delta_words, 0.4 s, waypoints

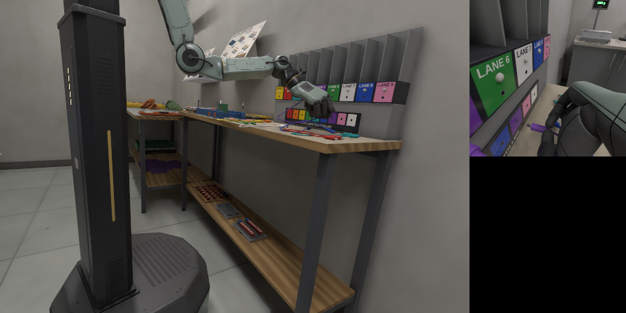R 345 35 900, 45 86 25, 49 0 -87, 0, tips 22 44 129, 24 68 131, 8 54 76, -14 51 68. Base. Camera 934, 2 23 97, 100 -7 0

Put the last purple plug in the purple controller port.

R right 4 down 1 away 1 cw 1 tipright 1t501509496i501492496m500500500r500500501 B500500500
